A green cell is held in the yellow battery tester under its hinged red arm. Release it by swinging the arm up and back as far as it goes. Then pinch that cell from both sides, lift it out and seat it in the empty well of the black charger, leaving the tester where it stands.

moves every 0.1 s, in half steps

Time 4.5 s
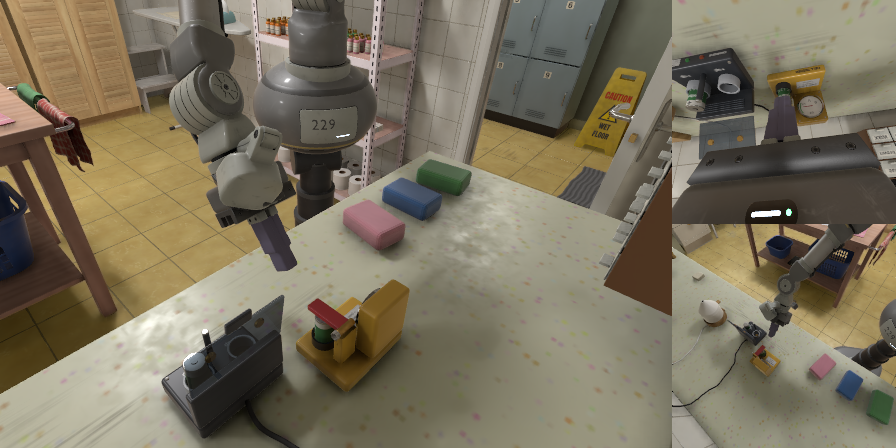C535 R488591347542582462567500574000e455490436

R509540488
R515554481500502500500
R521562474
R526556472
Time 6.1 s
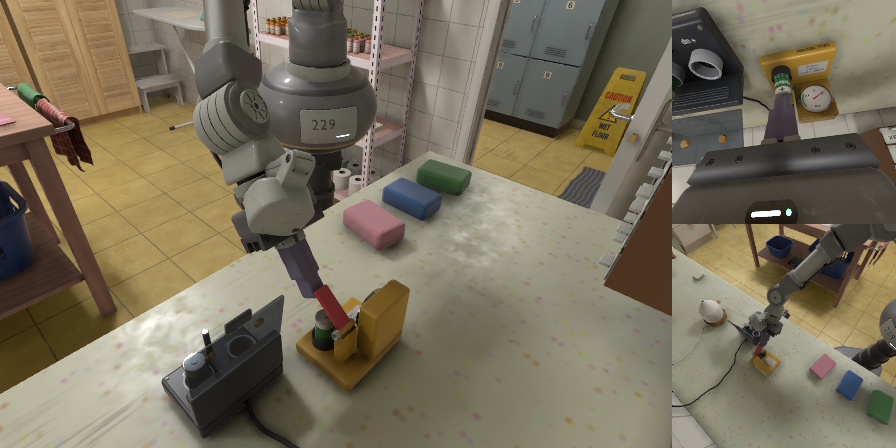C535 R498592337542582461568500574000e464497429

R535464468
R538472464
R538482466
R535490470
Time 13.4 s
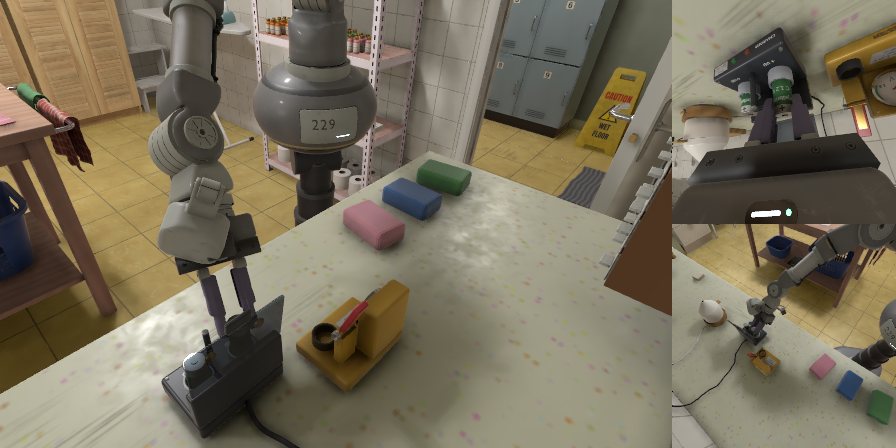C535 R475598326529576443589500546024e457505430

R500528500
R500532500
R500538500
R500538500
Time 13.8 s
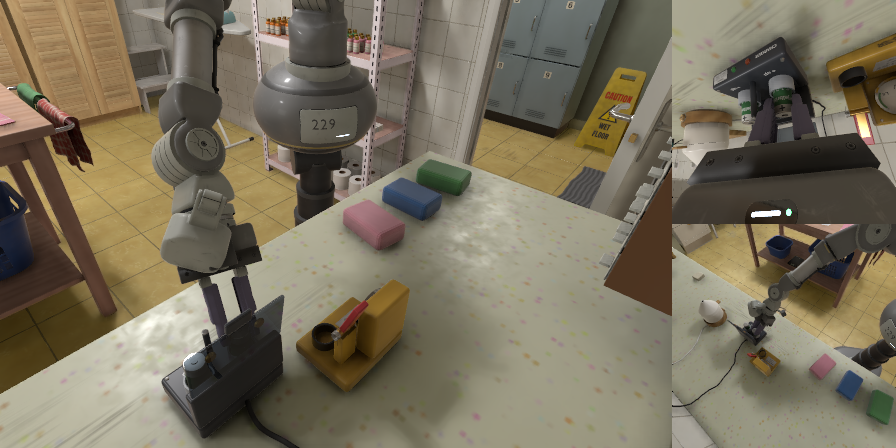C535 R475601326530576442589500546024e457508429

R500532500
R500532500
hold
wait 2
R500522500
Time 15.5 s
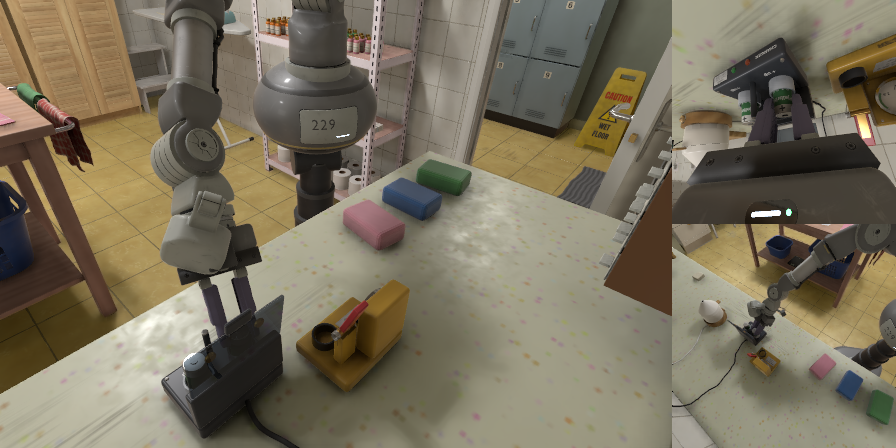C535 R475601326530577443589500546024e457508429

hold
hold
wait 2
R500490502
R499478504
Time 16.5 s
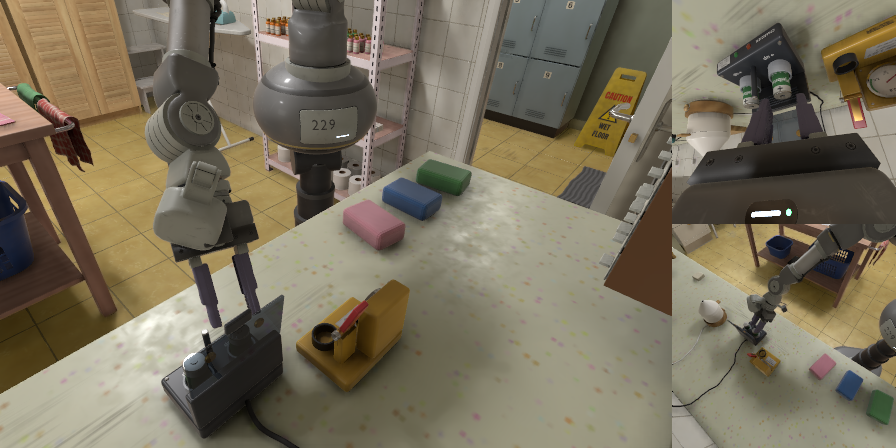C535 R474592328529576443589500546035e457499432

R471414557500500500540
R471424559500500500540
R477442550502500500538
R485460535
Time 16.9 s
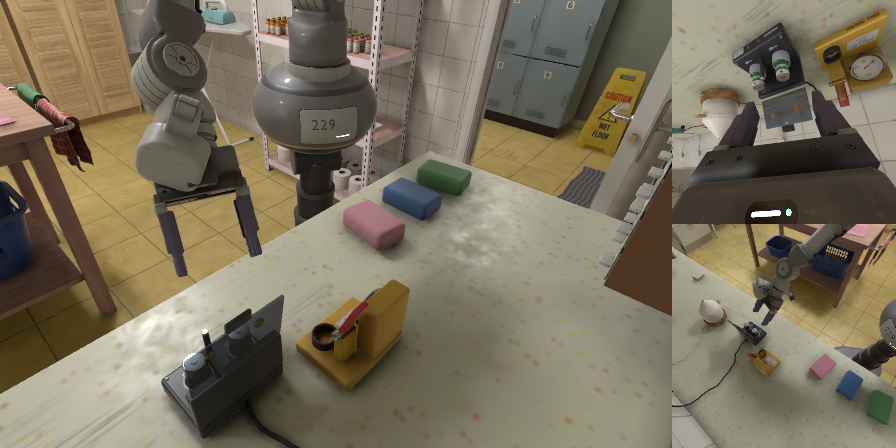C535 R470579337529576442589501545083e452485440

R493478521
hold
hold
hold
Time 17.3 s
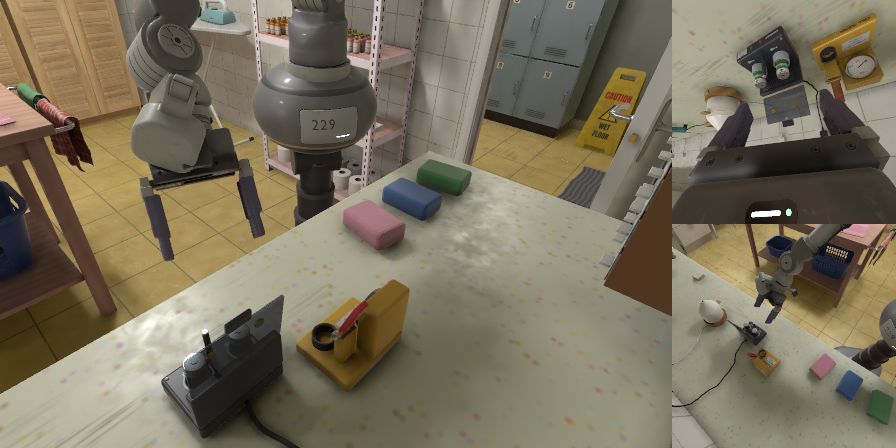C535 R469576339529577443589500545094e451481442

hold
hold
hold
hold
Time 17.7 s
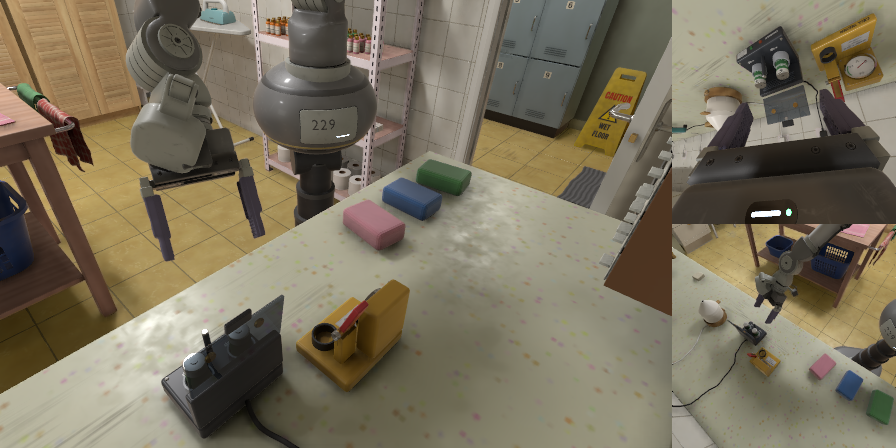C535 R469576339529577443589500545094e451481442

hold
hold
hold
hold
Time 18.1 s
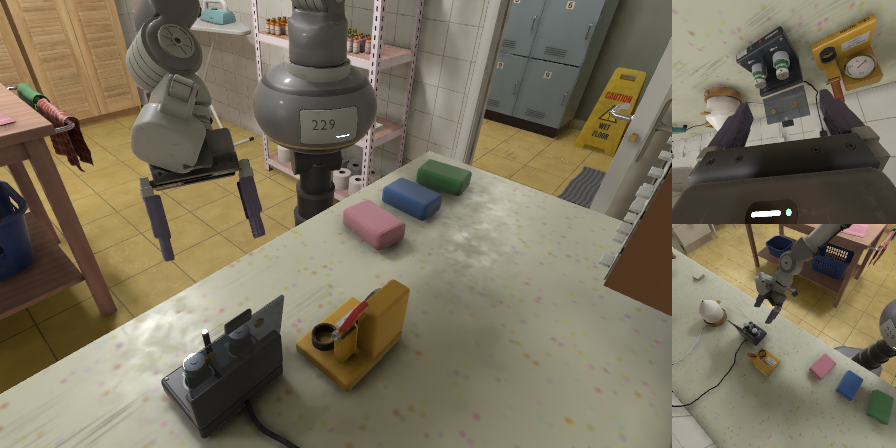C535 R469576339529577443589500545094e451482442

done
